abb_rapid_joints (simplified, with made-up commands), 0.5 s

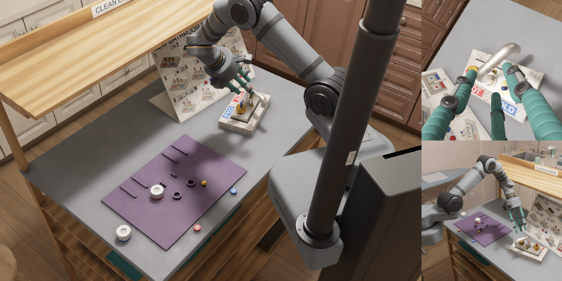R joints 0 -33 54 91 -64 67 -61, 620 45 170, 18 -60 -78, -95 -30 1, 47. Torso joints 891. Base. Camera -472 540 1072, 68 -23 -70, -32 -95 0
MoveAbsJ [0.2,-32.7,53.5,91.3,-63.9,67.1,-60.6], v10, fine, tool0;
g_MoveTo 47.1;
Set_torso [891.2];
Set_base [0.0,0.0,0.0];

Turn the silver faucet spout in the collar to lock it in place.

MoveAbsJ [12.6,-22.9,45.4,86.0,-21.0,57.0,-83.3], v100, fine, tool0;
Set_base [0.1,0.0,0.0];
